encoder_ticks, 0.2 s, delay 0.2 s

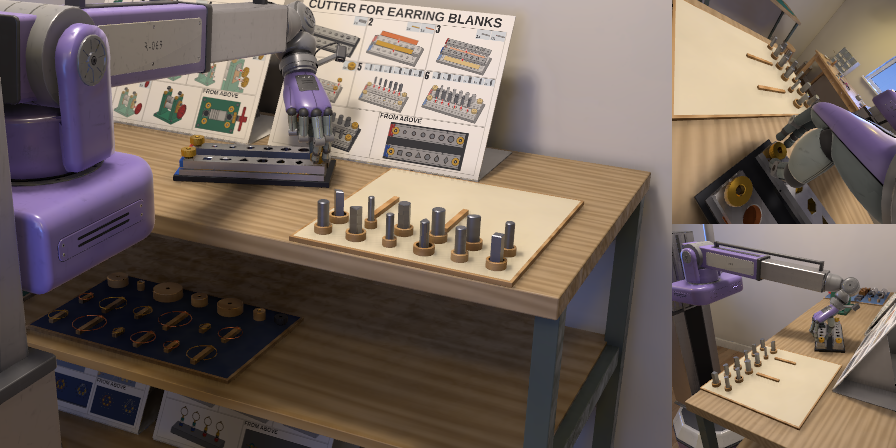R joints -5 82 262 -25 -113 138, 706 -27 57, -3 -3 -100, -73 -69 4, 26, tips 15 27 122, 24 70 123, 6 68 123, -8 31 78, -18 32 70. Torso joints 702. Base. Camera -864 -854 626, 83 42 -37, 45 -89 1
1990,2985,262,1760,761,3620,26,15,27,122,24,70,123,6,68,123,-8,31,78,-18,32,70,702,0,0,2048

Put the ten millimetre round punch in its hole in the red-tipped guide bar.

1998,3006,249,1756,752,3599,17,16,33,121,23,66,123,6,63,122,-8,31,78,-18,33,71,702,0,0,2048
